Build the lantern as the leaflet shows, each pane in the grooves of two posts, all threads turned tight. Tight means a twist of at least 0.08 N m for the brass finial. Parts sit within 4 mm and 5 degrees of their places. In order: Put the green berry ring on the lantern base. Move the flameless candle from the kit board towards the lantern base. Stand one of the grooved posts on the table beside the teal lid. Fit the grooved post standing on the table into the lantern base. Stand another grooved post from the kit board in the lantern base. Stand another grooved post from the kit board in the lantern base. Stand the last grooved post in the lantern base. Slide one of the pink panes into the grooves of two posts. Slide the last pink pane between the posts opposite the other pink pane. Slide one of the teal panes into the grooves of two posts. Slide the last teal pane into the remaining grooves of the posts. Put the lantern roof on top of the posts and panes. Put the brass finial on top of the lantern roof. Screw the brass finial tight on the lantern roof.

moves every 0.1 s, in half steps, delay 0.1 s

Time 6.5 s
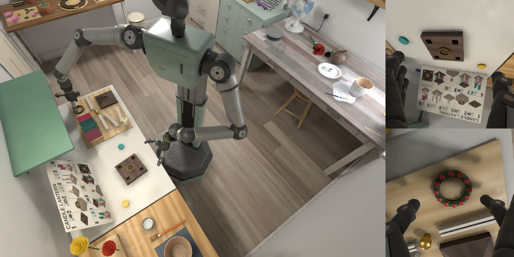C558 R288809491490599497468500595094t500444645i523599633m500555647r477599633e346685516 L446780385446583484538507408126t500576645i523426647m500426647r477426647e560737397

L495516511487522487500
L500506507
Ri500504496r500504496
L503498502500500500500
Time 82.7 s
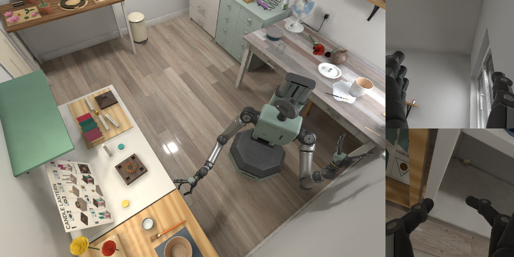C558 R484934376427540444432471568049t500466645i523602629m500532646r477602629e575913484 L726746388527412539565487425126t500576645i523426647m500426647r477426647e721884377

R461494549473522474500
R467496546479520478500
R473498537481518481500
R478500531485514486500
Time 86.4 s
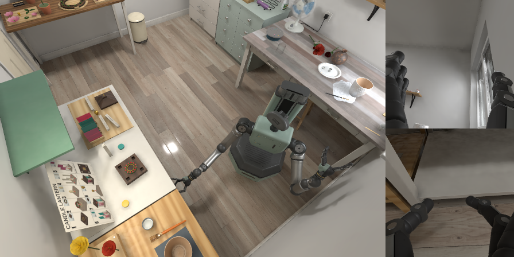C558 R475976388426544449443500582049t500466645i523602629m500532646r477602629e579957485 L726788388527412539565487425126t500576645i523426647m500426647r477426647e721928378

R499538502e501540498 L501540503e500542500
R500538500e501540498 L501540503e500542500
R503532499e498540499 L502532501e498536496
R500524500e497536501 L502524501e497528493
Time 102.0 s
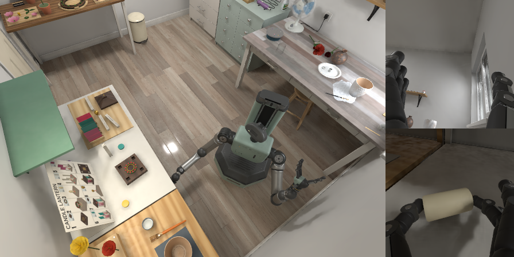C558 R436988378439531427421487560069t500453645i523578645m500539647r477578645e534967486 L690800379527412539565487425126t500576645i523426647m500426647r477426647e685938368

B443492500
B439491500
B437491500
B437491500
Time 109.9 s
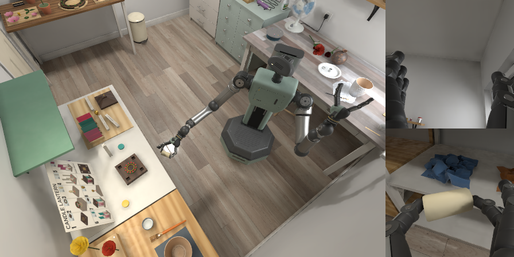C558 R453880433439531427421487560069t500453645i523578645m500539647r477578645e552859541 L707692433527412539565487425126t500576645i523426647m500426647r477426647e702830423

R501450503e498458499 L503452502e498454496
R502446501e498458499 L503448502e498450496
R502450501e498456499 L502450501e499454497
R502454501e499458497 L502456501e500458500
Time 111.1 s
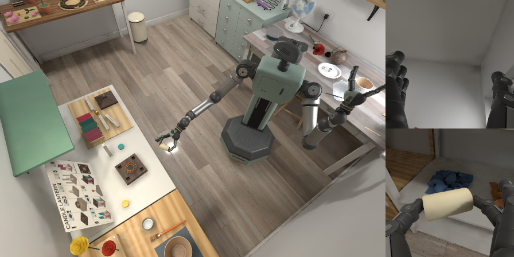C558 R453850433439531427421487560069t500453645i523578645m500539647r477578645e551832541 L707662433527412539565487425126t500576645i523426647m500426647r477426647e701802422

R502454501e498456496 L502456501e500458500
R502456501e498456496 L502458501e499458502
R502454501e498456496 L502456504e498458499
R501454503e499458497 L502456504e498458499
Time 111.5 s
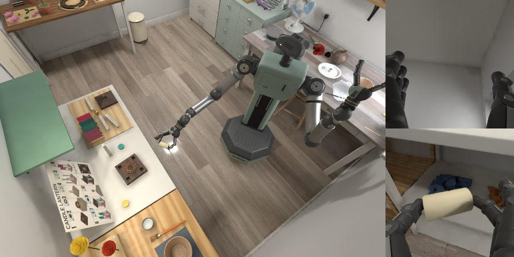C558 R453842433439531427421487560069t500453645i523578645m500539647r477578645e551822541 L707653433527412539565487425126t500576645i523426647m500426647r477426647e701792422

R501456503e499458497 L503458502e500460500
R502454501e498458496 L503456502e500458500
R502456501e498458496 L503458502e497460501
R502456501e498458496 L502460501e499462502
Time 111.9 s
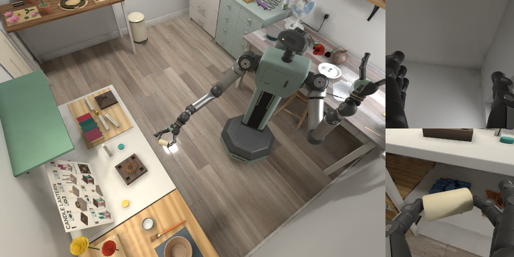C558 R453832433439531427421487560069t500453645i523578645m500539647r477578645e551813541 L707644433527412539565487425126t500576645i523426647m500426647r477426647e701783422

R502458501e498458496 L502460501e499462502
R502454501e498458496 L503456502e500458500
R502456501e498458496 L502458504e500460500
R502458501e500458496 L502460504e499462502
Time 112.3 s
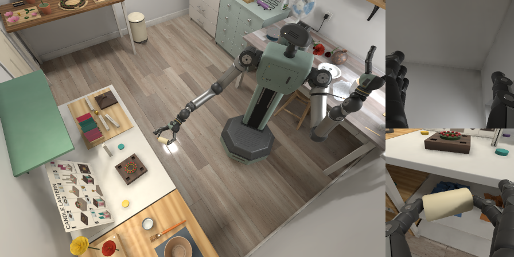C558 R453823433439531427421487560069t500453645i523578645m500539647r477578645e551804541 L707634433527412539565487425126t500576645i523426647m500426647r477426647e702774422

R502458501e500458496 L503460502e499462502
R502454501e498456496 L503456502e498458499
R502458501e498458496 L503460502e499462502
R502458501e499458497 L503460502e499462502
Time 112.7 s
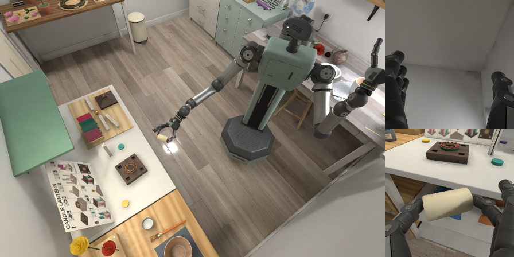C558 R453815433439531427421487560069t500453645i523578645m500539647r477578645e551795541 L707627433527412539565487425126t500576645i523426647m500426647r477426647e701765422

R502454501e499458497 L503456502e498458499
R501454503e499458497 L502456504e498458499
R501458503e499458497 L502460504e499462502
R502458501e499458497 L503460502e501462503
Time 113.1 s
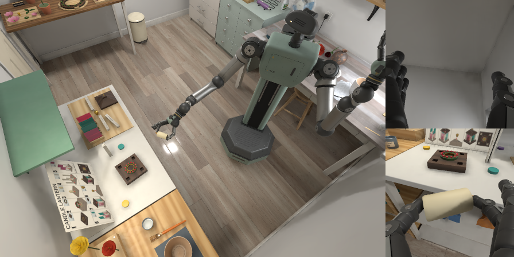C558 R453806433439531427421487560069t500453645i523578645m500539647r477578645e551786541 L707618434527412539565487425126t500576645i523426647m500426647r477426647e701757422

R502456501e499458497 L503458502e500460500
R502456501e499458497 L503458502e499460502
R502456501e499458497 L503458502e499460502
R503458502e499458497 L503460502e499460502
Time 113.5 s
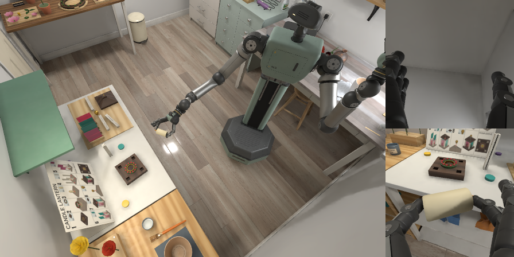C558 R453797433439531427421487560069t500453645i523578645m500539647r477578645e551777541 L707609433527412539565487425126t500576645i523426647m500426647r477426647e702748422

R502458501e500458496 L502460504e499462502
R502464501e500458496 L502466504e500466504
R502470501e500462496 L503472502e500474507
R501478503e500472496 L503480502e500480504
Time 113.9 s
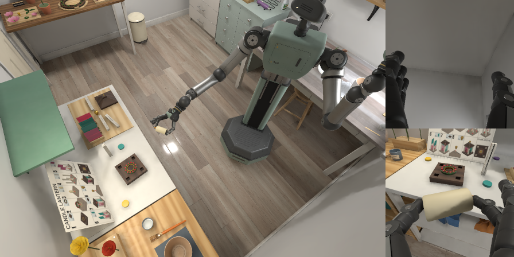C558 R453790433439531427421487560069t500453645i523578645m500539647r477578645e552769541 L707601433527412539565487425126t500576645i523426647m500426647r477426647e702740423

R502482501e499484497 L503486502e499486502
Re498492496 L502492501
hold
hold
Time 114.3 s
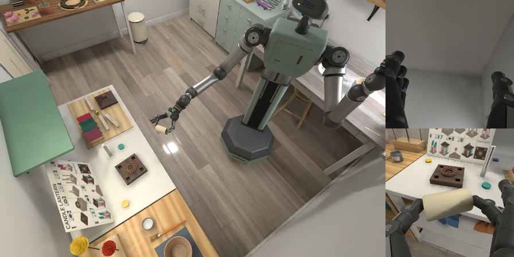C558 R453788433439531427421487560069t500453645i523578645m500539647r477578645e552767541 L707600433527412539565487425126t500576645i523426647m500426647r477426647e702738423

hold
R503494502 L505496503
R503486502e499490497 L505488503e498490499
R501472503e498474496 L502474504e500476500
R501456503e498460496 L502460504e498462499
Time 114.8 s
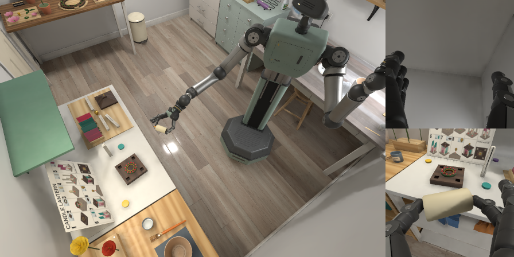C558 R453786433439531427421487560069t500453645i523578645m500539647r477578645e552764541 L707598433527412539565487425126t500576645i523426647m500426647r477426647e702736423

R501446503e498456496 L502450504e498452496
R503446502e498456496 L503446502e496450495
R502450501e498456496 L503452502e498454496
R502458501e498458496 L503458502e500460500
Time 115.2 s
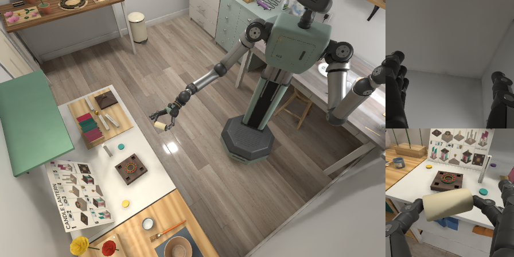C558 R453776433439531427421487560069t500453645i523578645m500539647r477578645e551755541 L707587433527412539565487425126t500576645i523426647m500426647r477426647e701725422

R502456501e498458496 L503458502e500460500
R503458502e500458496 L503460502e499462502
R503458502e500458496 L503460502e499462502
R503460502e499458495 L502462504e499462502
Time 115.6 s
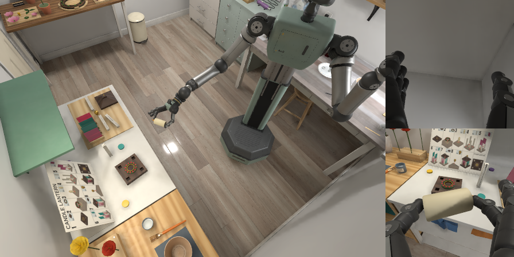C558 R453767433439531427421487560069t500453645i523578645m500539647r477578645e552746541 L707579433527412539565487425126t500576645i523426647m500426647r477426647e702716422

R502470501e499458495 L502472504e500472507
R502484501e499474495 L503486502
hold
hold
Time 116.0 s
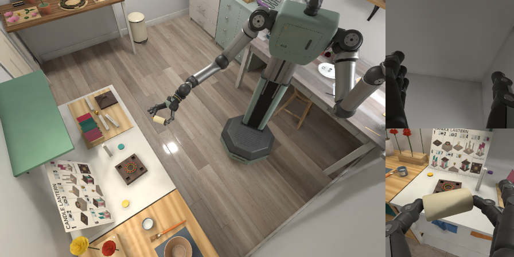C558 R453762433439531427421487560069t500453645i523578645m500539647r477578645e552741541 L707574433527412539565487425126t500576645i523426647m500426647r477426647e702713423

hold
hold
hold
R504494500
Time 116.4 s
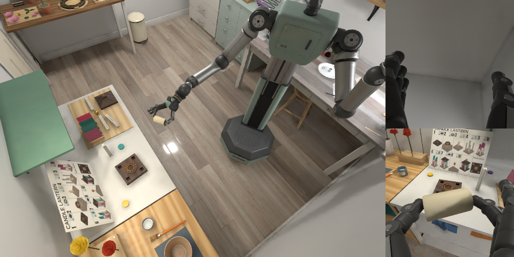C558 R453762433439531427421487560069t500453645i523578645m500539647r477578645e552741541 L707574433527412539565487425126t500576645i523426647m500426647r477426647e702713423

R509488494500498500500
R513482482503494499500e486492496
R521472473503492499500e478486498
R531466465503490499500e476484497
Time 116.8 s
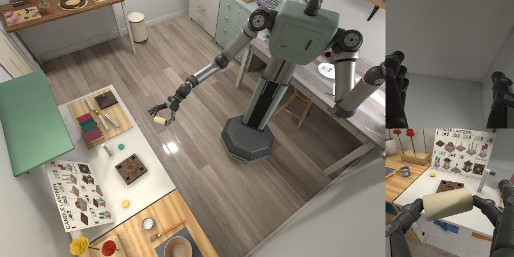C558 R456759429442532425419487557069t500453645i523578645m500539647r477578645e549740541 L707574433527412539565487425126t500576645i523426647m500426647r477426647e702713423

R540462457503486499500e473480495
R554462451505484499500e467478496
R567464447507482500500e463474499
R580470446508478498500e463470499
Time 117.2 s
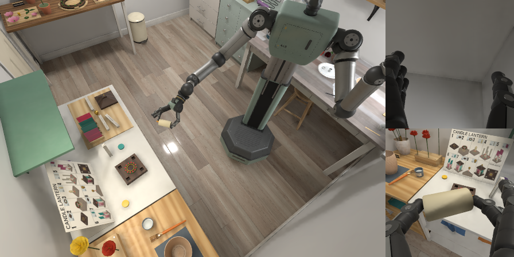C558 R467752418451535420413485547069t500453645i523578645m500539647r477578645e543735541 L707574433527412539565487425126t500576645i523426647m500426647r477426647e702713423

R589480451508476498500e464468501
R600492458507474500500e464468506
R609506468507472500500e463466510
R609518480507472500500e464466513
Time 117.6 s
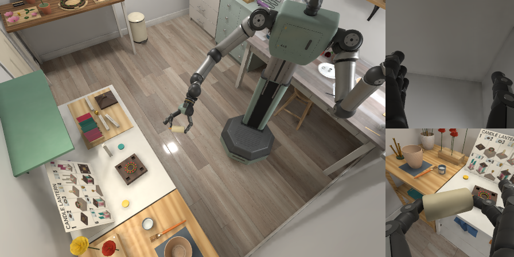C558 R488751408466541415406483529069t500453645i523578645m500539647r477578645e535729544 L707574433527412539565487425126t500576645i523426647m500426647r477426647e702713423

R609530494509472501500e465464516
R608542507509472501500e467462520
R610548520509472501500e468460522
R606552534509472501500e468460522
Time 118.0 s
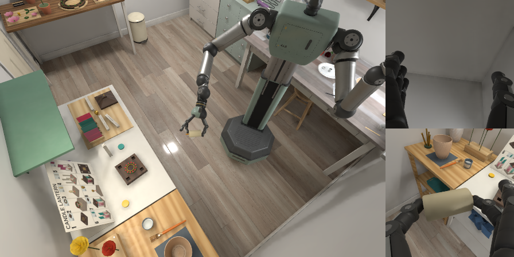C558 R511760409483546413402481509069t500453645i523578645m500539647r477578645e528720549 L707574433527412539565487425126t500576645i523426647m500426647r477426647e702713423

R603552546511474502500e470460522
R597554557510476504500e472458523
R590554567508476502500e477460523
R588556579508478502500e480462525
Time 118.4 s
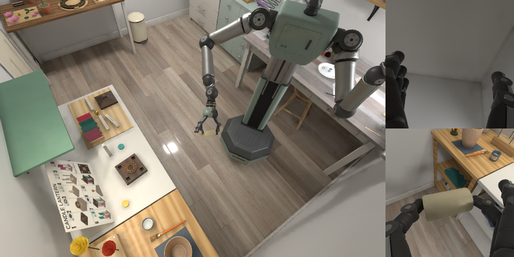C558 R532772420498552415403479490069t500453645i523578645m500539647r477578645e522711555 L707574433527412539565487425126t500576645i523426647m500426647r477426647e702713423

R578552587508482502500e483464525
R570552597508484502500e486466527
R562548601507486504500e489468526
R558546605507490504500e491470527
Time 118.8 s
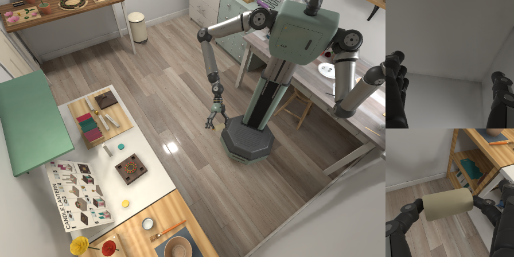C558 R547784440506557418405478477069t500453645i523578645m500539647r477578645e519703562 L707574433527412539565487425126t500576645i523426647m500426647r477426647e702713423

R549540607505492503500e493474526
R541532605505494503500e496476526
R536528602505498503500e498478527
R530522596505500503500e499482525
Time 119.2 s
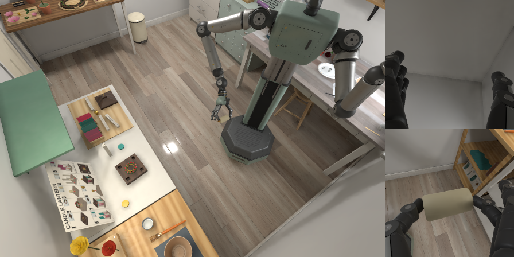C558 R557791463508561421407477473069t500453645i523578645m500539647r477578645e518698568 L707574433527412539565487425126t500576645i523426647m500426647r477426647e702713423

R526516588505500503500e499484521
R522510579503502502500e500486516
R518506567503502502500e502490513
R514504558503502502500e502492513
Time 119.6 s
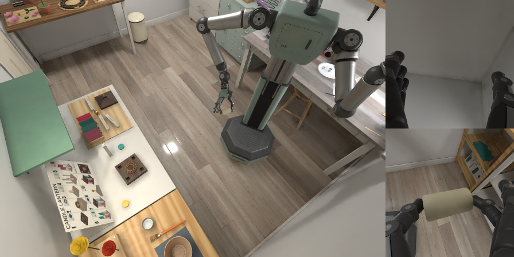C558 R562794482506564423407475473069t500453645i523578645m500539647r477578645e518695572 L707574433527412539565487425126t500576645i523426647m500426647r477426647e702713423

R510504548502502501500e501494510
R510500534502502501500
R507500523502502501500
R504500512
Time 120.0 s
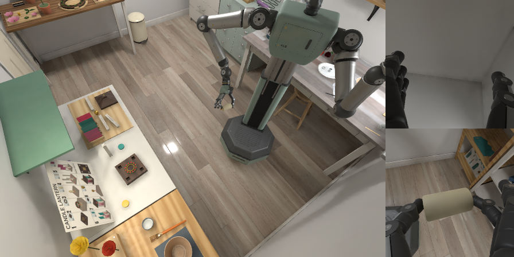C558 R563795488504565424407475474069t500453645i523578645m500539647r477578645e518693574 L707574433527412539565487425126t500576645i523426647m500426647r477426647e702713423

hold
hold
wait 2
L502500504
L492500502500500496500
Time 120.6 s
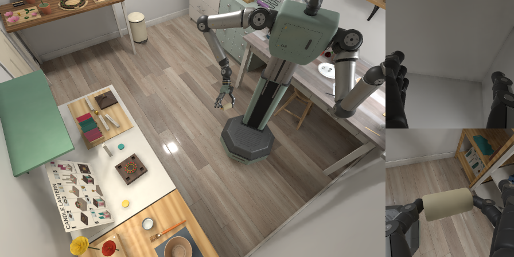C558 R563795489504565424407475474069t500453645i523578645m500539647r477578645e518694574 L706574433526412539565487425126t500576645i523426647m500426647r477426647e702713423

L473504498502498489500
L449510495502498482500
L425520492502498473500
L402532487503498464500
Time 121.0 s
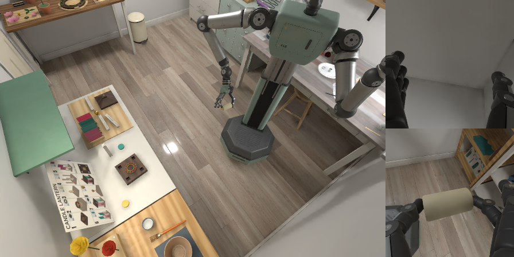C558 R563795489504565424407475474069t500453645i523578645m500539647r477578645e518694574 L692577432511408537563477426126t500576645i523426647m500426647r477426647e706715425

L381550484501498456500
L365570483502500450500e552528527
L353596483504502444500e557530533
L343630489506506436500e569528540
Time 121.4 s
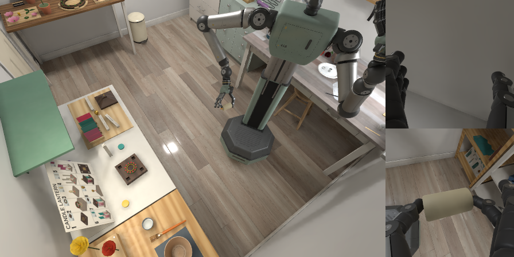C558 R563795489504565424407475474069t500453645i523578645m500539647r477578645e518694574 L660595428475410535549457425126t500576645i523426647m500426647r477426647e717721430

L343664496508512430500e578524545
L349702509511518425500e585518549
L373730521515524422500e591506551
L395752518530532416500e597488548
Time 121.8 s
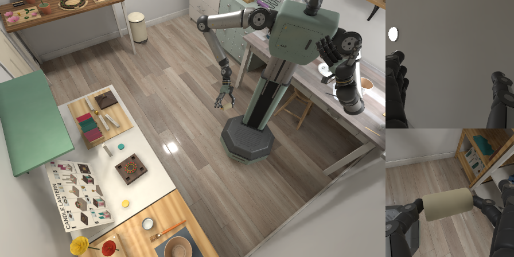C558 R563795489504565424407475474069t500453645i523578645m500539647r477578645e518694574 L631634429440428535515447417126t500576645i523426647m500426647r477426647e735726441

L414756492555526407500e591470535
L417744468565508406500e562472517
L424722463556490412500e527484505
L441710471544482417500e510492499
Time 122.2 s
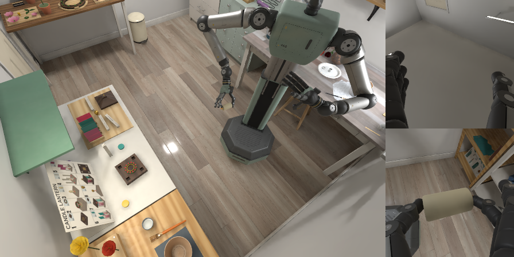C558 R563795489504565424407475474069t500453645i523578645m500539647r477578645e518694574 L611687424407469518484489402126t500576645i523426647m500426647r477426647e748722447

L459712487538480418500e502496497
L478698510530482424500e493502496
L490674531523484432500e484508495
L500652547517486438500e478512494
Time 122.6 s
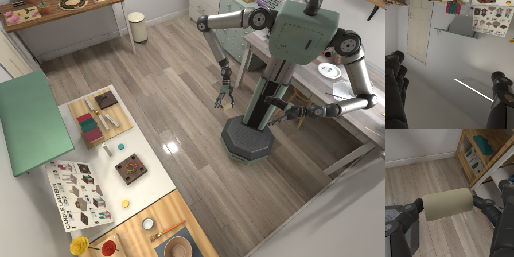C558 R563795489504565424407475474069t500453645i523578645m500539647r477578645e518694574 L605732425402521504500518402126t500576645i523426647m500426647r477426647e747723447

L510638548510490441500e474512493
L523626547504490444500e474512493
L532614543500490446500e474512493
L538594537496492453500
